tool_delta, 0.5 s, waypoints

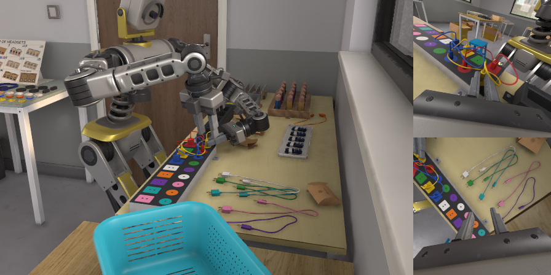R 4 358 1035, 17 97 20, 77 0 -64, 37. L 10 519 1376, -92 29 -27, -28 1 96, 11. Base. Camera 1320, 0 34 94, 100 0 0

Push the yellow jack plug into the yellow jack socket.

R500501500500501499500 L503501499501495499489 B500500500
